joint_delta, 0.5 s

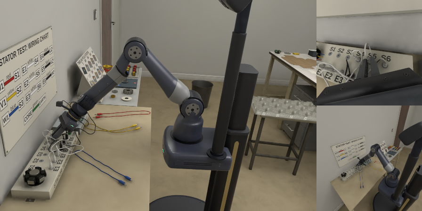R joints -1 53 82 82 18 -100, 691 81 72, 64 32 -70, 45 -89 0, 11. Torso joints 508. Base. Camera 274 1225 794, -4 -91 -42, -100 2 7

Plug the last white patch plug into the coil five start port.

R499523496552497445490 B500500500
